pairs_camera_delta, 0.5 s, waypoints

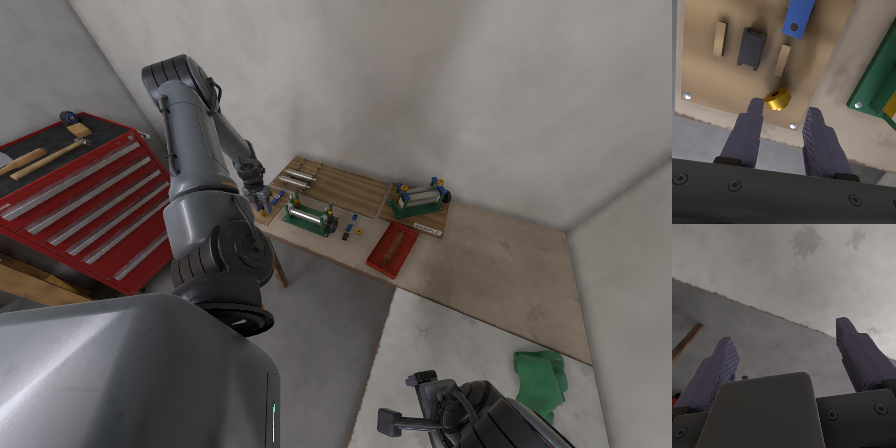R 154 336 387, 0 61 79, 15 78 -61, 94. L -303 -63 937, 0 61 79, 96 23 -17, 39. Base. Head 82 52. Camera 754, 0 -61 -79

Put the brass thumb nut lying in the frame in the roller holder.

L: position x=+0 y=+0 z=+0 rotation rx=+0.0 ry=-23.1 rz=-30.1 | base forward=+0 left=+0 turn_left=+0.0 | head pan=-0.1 tilt=+0.0
